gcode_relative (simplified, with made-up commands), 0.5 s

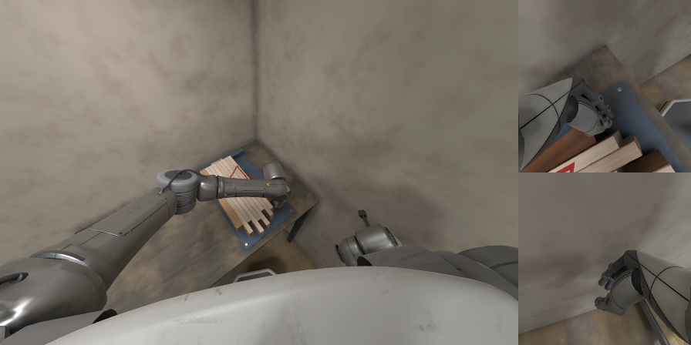R 194 -458 127, 10 -3 -99, -23 -97 1, 23, tips 15 31 134, 25 70 135, 7 70 135, -11 71 131. L 461 -167 30, -26 34 -90, -39 82 42, 0, tips 18 -45 133, 25 -55 135, 6 -54 134, -11 -55 131. Base. Head -10 54. Camera 121 -17 804, 57 -10 -81, -18 -98 0

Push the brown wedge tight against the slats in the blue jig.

T1 G91 G1 X-1.0 Y0.0 Z0.2 A0.0 B-0.1 C0.0 S23.2
T2 G91 G1 X8.9 Y4.9 Z0.6
